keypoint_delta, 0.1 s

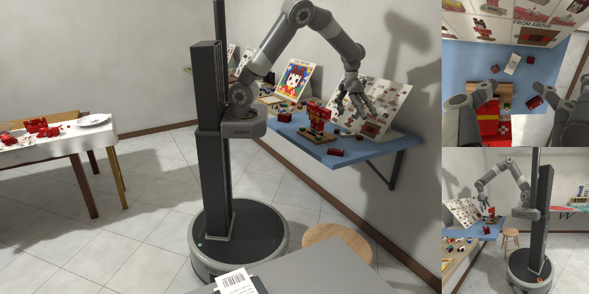R 604 511 1308, 4 100 -9, 39 -10 -92, 72, tips 0 -49 176, 30 124 157, 0 47 178, -30 122 159. Base. Camera 1427, -3 45 89, 100 7 0

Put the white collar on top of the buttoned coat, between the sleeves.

R512530496519496525471507502t500500500i500500500m500500500r500503497 B500500500
